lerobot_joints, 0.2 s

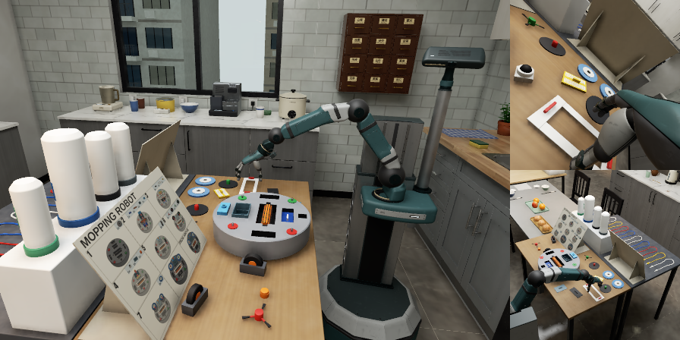R joints 82 28 89 25 0, 162 -634 907, 0 -2 -100, 14 -99 2, 86, tips 15 -4 124, 24 97 126, 7 97 126. Torso joints 473. Base. Camera 1494 -304 1495, -91 -21 -37, -23 97 2
{"j1.pos": 82.2, "j2.pos": 27.7, "j3.pos": 89.1, "j4.pos": 25.2, "j5.pos": -0.1, "grip.pos": 90, "thumb_x.pos": 15.4, "thumb_y.pos": -4.0, "thumb_z.pos": 124.5, "index_x.pos": 23.9, "index_y.pos": 97.2, "index_z.pos": 125.6, "middle_x.pos": 6.6, "middle_y.pos": 97.0, "middle_z.pos": 125.5, "t1.pos": 473.4, "forward.pos": 0.0, "left.pos": 0.0, "turn_left.pos": 0.0}

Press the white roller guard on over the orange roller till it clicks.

{"j1.pos": 82.1, "j2.pos": 28.5, "j3.pos": 90.1, "j4.pos": 23.4, "j5.pos": 0.0, "grip.pos": 83, "thumb_x.pos": 15.4, "thumb_y.pos": 2.0, "thumb_z.pos": 125.5, "index_x.pos": 23.9, "index_y.pos": 95.2, "index_z.pos": 125.6, "middle_x.pos": 6.6, "middle_y.pos": 94.0, "middle_z.pos": 125.5, "t1.pos": 473.4, "forward.pos": -0.1, "left.pos": 0.0, "turn_left.pos": 0.0}
